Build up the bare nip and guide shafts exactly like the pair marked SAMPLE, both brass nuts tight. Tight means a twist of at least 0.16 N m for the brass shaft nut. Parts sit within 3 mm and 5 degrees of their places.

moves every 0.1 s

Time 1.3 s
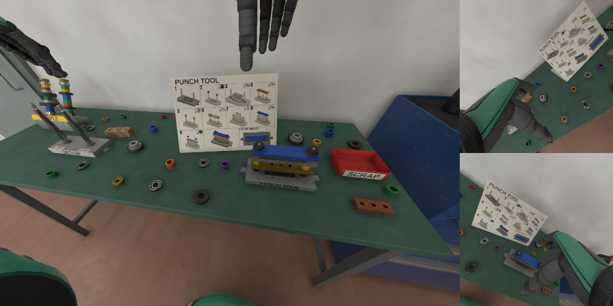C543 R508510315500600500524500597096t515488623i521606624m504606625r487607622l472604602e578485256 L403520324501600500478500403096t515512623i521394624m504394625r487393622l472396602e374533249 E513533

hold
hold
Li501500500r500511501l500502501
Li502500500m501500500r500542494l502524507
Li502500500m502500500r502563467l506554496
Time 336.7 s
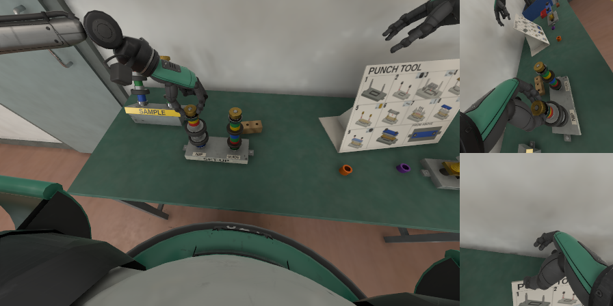C559 R617551372453587516531500595070t515504624i524589625m506589625r490540566l479540559e617517258 L471576332500600500404500473028t516476624i524433625m506432625r490460565l479461559e383517274 E508555

L500500501500523500500t501473492i499511497m499512497l501499497
L500500501500523500500i498511497r500500497
L500499501500523500500t500474492m500511496r500500497l501499497
L500499501500523500500
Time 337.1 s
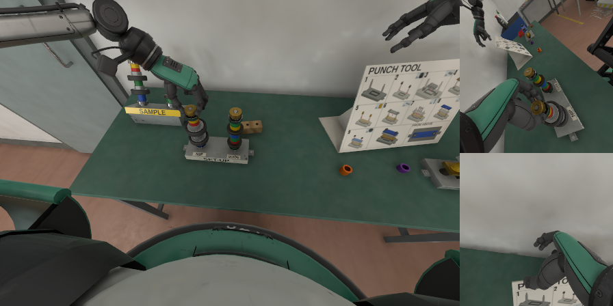C559 R617551372453587516531500595070t515504624i524589625m506589625r490540566l479540559e617517258 L471576332500600500400500502027t517475625i523433625m506432625r490460561l479460556e386517279 E508555

L500500501500523500500r500500497l500500498
L500500501500523500500t499474492l500500498
L501499501500523500500
L501499501500523500500r500499498l500499498e515497516
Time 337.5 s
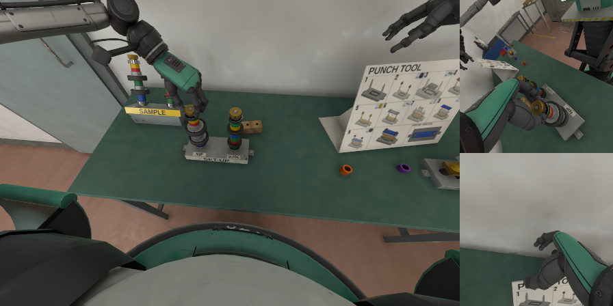C559 R617551372453587516531500595070t515504624i524589625m506589625r490540566l479540559e617517258 L471576332500600500406500534027t517475625i523433625m506432625r490460559l479460553e391518285 E508555

L501499501500522500500
L501499501500522501500
L501499501500523501500t498474492r500499499l500499499
Re500501500 L501499501500523500500e517497514
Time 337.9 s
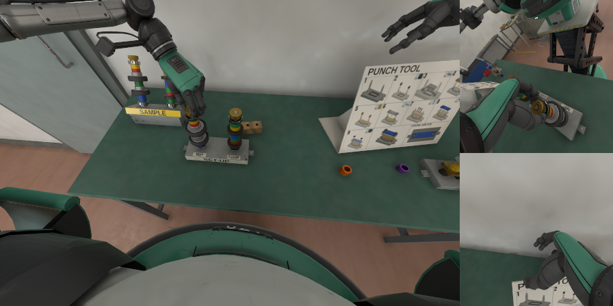C559 R617552372453587516531500595070t515504624i524589625m506589625r490540566l479540559e617517258 L471576332500600499425501566027t517475625i523433625m506432625r490458557l478458552e397518292 E508555

L501499501500523500500
L501499501501523500500r499499499
L502499501501523501500
L502499501500523501500
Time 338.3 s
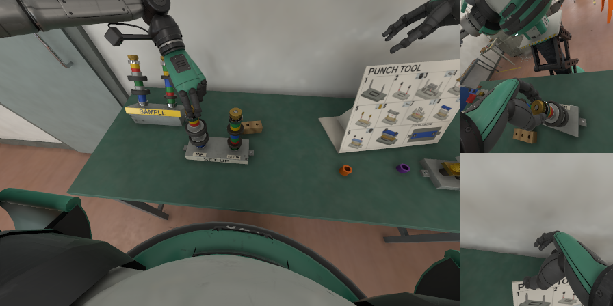C559 R617551372453587516531500595070t515504624i524589625m506589625r490540566l479540559e618517258 L471576332500600500450500587027t517475625i523433625m506432625r490457556l478458551e404517297 E508555

L502499500500523501500e517496511
L502499500500523500500
L502499500500523500500
L502499500500523501500t497475491i499512496e517494509
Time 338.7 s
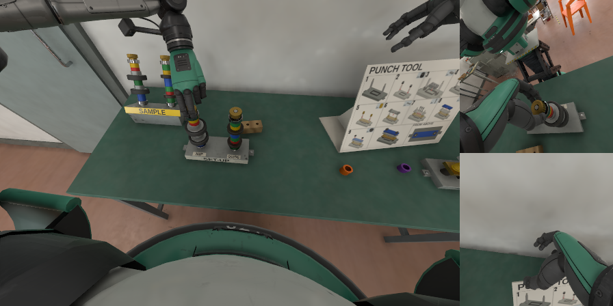C559 R617551372453587516531500595070t515504624i524589625m506589625r490540566l479540559e618517258 L471576332501600499481501598027t517475625i523433625m506432625r489457556l478458551e410516300 E508555

L502499500501523501500
L502499500501523501500
L502499500500523500500e513497506
L502499500500523500500
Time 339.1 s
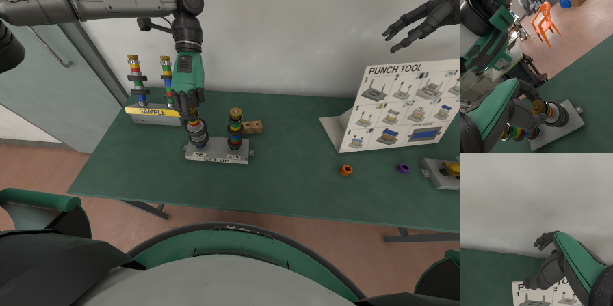C559 R617551372453587516531500595070t515504624i524589625m506589625r490540566l479540559e618517258 L471576332501600499514501599027t516474624i524433625m506432625r489457556l478458551e417515303 E508555

L502499499501523501500
L502499499501523501500
L502499499500523501500e511496502
L501499499500523501500t494476492
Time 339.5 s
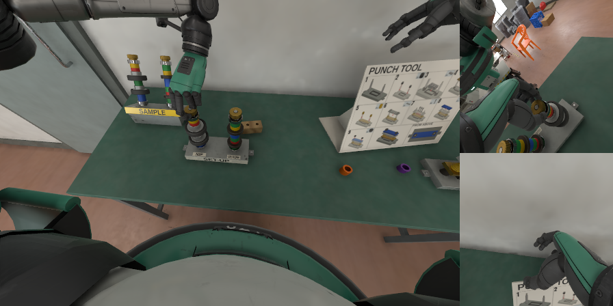C559 R617551372453587516531500595070t515504624i524589625m506589625r490540566l479540559e617517258 L471576332500600499541501591026t519474624i524433625m506432625r489457556l478458551e421514305 E508555

L501498499501523501500
L501498499501518500500
L501499499501512500500t491476492e503496500
L501499499501509501500
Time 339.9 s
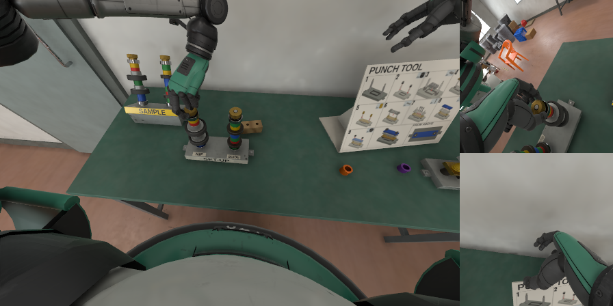C559 R617551372453587516531500595070t515504624i524589625m506589625r490540566l479540559e617517258 L471576332501600499562500579026t520474624i524434625m505432625r489457556l478458551e422513305 E508555

L500499499500499500500
Lt489476492m501511496
hold
hold
hold
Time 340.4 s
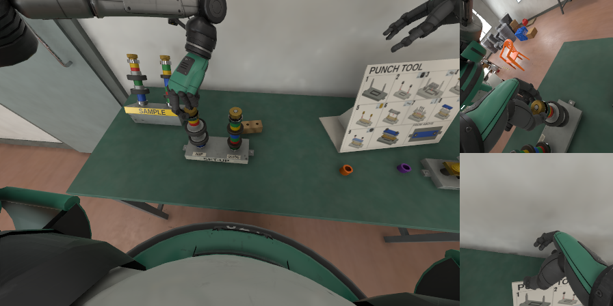C559 R617551372453587516531500595070t515504624i524589625m506589625r490540566l479540559e617517258 L471576332501600499561500580026t518474624i524434625m506432625r489457556l478458551e422513305 E508555

Lt494482495i499508498m501508497
L501496499t497494498i499503499m500503499e501495499
L501488499t500501500i500499500m500499500e504486498
L500477498t499501500i500499500e502482496
L496464497t500501500i500499500m500499500e496479492
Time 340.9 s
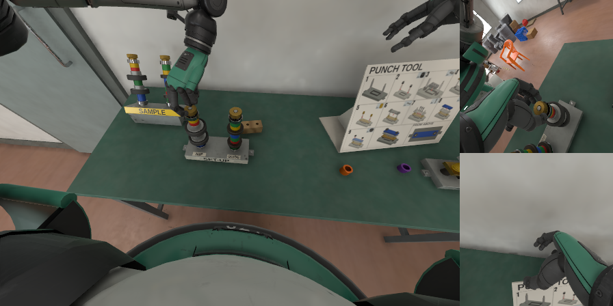C559 R617551372453587516531500595070t515504624i524589625m506589625r490540566l479540559e617517258 L471571332501600499561500579029t518476624i524433625m506431625r489457556l478458551e423509304 E508555

L489459495t499505500i500495500m500496500r500501502l500501501e493471487
L480460493t498510500i500489500m500490500r501503503l501502505e489464481
L473463492t497514500i500484500m500485500r500502506l500501503e486463476
L470466490t498516500i499482500m500483500r500501504l501502503e487464474
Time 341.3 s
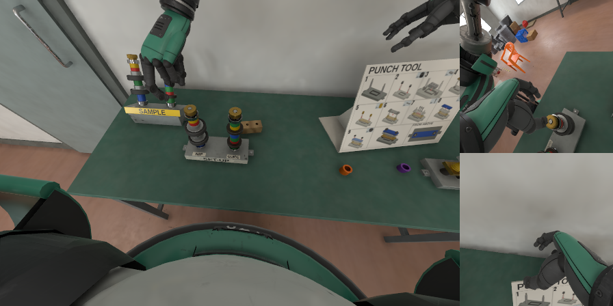C559 R617551372453587516531500595070t515504624i524589625m506589625r490540566l479540559e617517258 L465557330501600500561500579043t517483624i524425625m506424625r490460559l478460554e418495297 E508555

L471469490t499513500i499487500m500487500r500500503l501502503e489467472
L477474492t499508500r500500502e494472476
L484482494i500497500r500500502e498481483
L492489498r500500502l500500502e500489491
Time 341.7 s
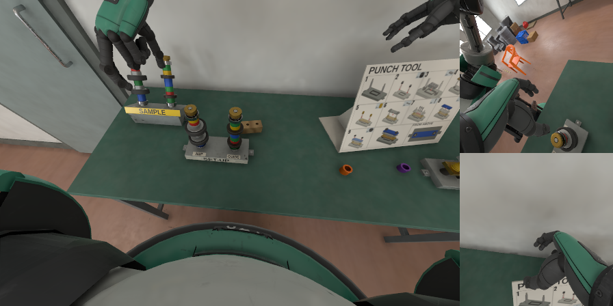C559 R617551372453587516531500595070t515504624i524589625m506589625r490540566l479540559e617517258 L454544326501600500561499579074t515498625i524409625m506408625r490460563l479462557e414484287 E508555

L497497500r500500502
Lr500500502
Ll500499501
hold
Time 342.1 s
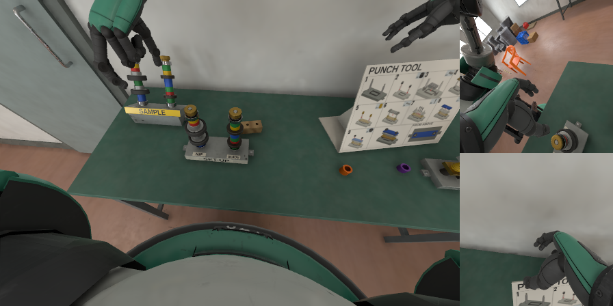C559 R617551372453587516531500595070t515504624i524589625m506589625r490540566l479540559e617517258 L453543326501600500561500579075t515498625i524408625m506408625r490460565l478462559e415483286 E508555

hold
hold
hold
hold
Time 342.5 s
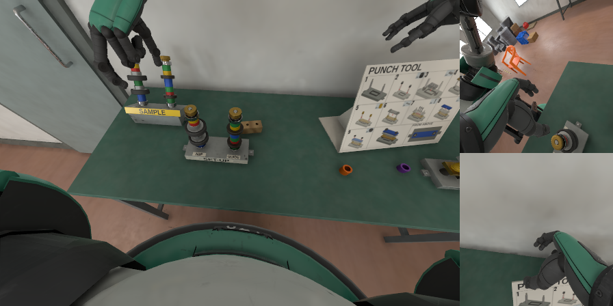C559 R617551372453587516531500595070t515504624i524589625m506589625r490540566l479540559e617517258 L453543326501600500561500579075t515498625i524408625m506408625r490460566l478461560e415483286 E508555

hold
hold
hold
hold
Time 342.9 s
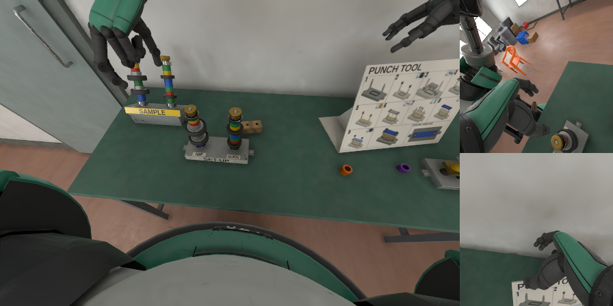C559 R617551372453587516531500595070t515504624i524589625m506589625r490540566l479540559e617517258 L453543326501600500561500579075t515498625i524408625m506408625r490460566l478461560e415483286 E508555

done
